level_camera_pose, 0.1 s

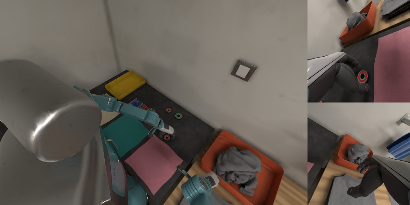R 231 726 137, 0 100 0, 93 0 36, 60, tips 15 9 124, 21 84 125, 4 84 125. L 97 879 445, 0 100 0, -100 0 3, 53, tips 15 -13 124, 21 -81 126, 4 -81 126. Base. Camera 903, 1 76 65, 100 -1 0
R558681284500600500593500536060t500500500i500500500m500500500 L524720361500600500400500503053t500500500i500500500m500500500 B500500500

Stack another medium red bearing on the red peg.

L524721361500600500400500503053
